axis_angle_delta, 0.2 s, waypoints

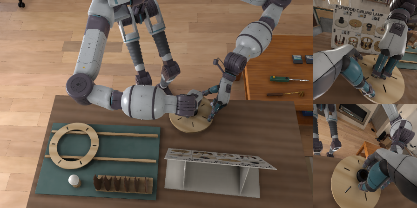R 647 -41 88, 2 1 -100, -57 82 0, 57, tips 22 19 153, 34 97 155, 10 97 155. L 660 32 79, -14 -63 -77, -98 21 0, 85, tips 22 13 152, 22 -130 153, 8 -54 93. Base. Camera 1276 -447 1394, -48 17 -86, 40 91 -4

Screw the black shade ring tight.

right position: 0.0 0.2 0.0; rotation: -0.05 0.01 1.00 24.0; gripper: 5.7; thumb: 0.0 0.0 0.0; index: 0.0 0.0 0.0; middle: 0.0 0.0 0.0
left position: 0.0 0.0 0.1; gripper: 8.5; thumb: 0.0 0.0 0.0; index: 0.0 0.0 0.0; middle: 0.0 0.0 0.0
base: 0.0 0.0 0.0
